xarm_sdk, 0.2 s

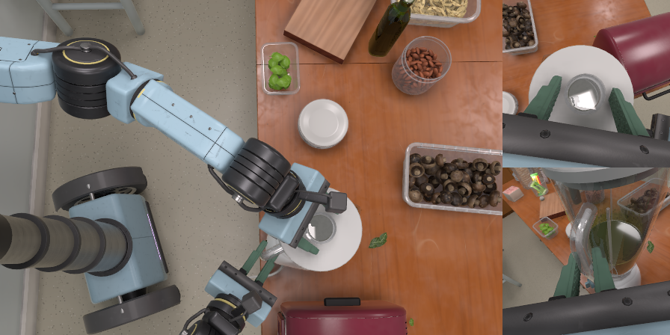R 498 -193 297, 71 53 -46, 60 -80 0, 17. L 590 -183 401, 40 -44 -80, -74 -67 0, 64. Camera 464 -192 1164, 6 18 -98, 95 -32 0
right.set_servo_cartesian([497.7, -193.2, 296.9, -179.6, -62.4, 36.7])
right.set_gripper_position(128)
left.set_servo_cartesian([589.7, -183.5, 400.6, -180.0, -36.7, -48.0])
left.set_gripper_position(495)

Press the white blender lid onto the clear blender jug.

right.set_servo_cartesian([497.6, -193.1, 296.7, -180.3, -62.4, 37.5])
right.set_gripper_position(90)
left.set_servo_cartesian([590.2, -182.7, 379.7, -180.2, -35.3, -47.6])
left.set_gripper_position(496)
